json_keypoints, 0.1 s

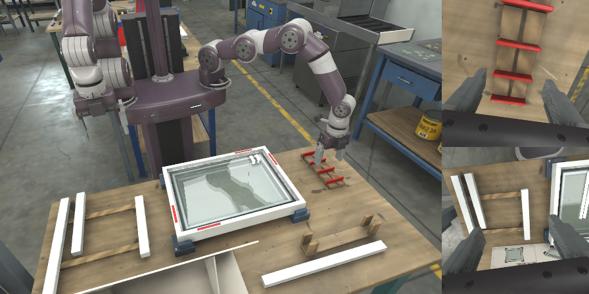R 333 -245 310, 0 0 -100, 0 100 0, 94. L 465 474 72, 0 0 -100, 10 100 0, 82. Base. Camera 1036 -189 741, -73 30 -61, 39 92 -1
{"right": {"points": [333.0, -244.5, 430.5, 332.8, -301.5, 310.5, 332.8, -187.5, 310.5]}, "left": {"points": [464.2, 473.8, 192.1, 469.7, 524.9, 72.2, 459.6, 423.4, 71.9]}, "base": [0.0, 0.0, 0.000]}

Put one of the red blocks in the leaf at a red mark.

{"right": {"points": [333.4, -244.3, 430.2, 333.2, -301.2, 310.1, 333.2, -187.2, 310.2]}, "left": {"points": [464.4, 471.1, 164.8, 470.2, 522.3, 45.0, 460.6, 420.8, 44.5]}, "base": [0.1, 0.0, 0.000]}
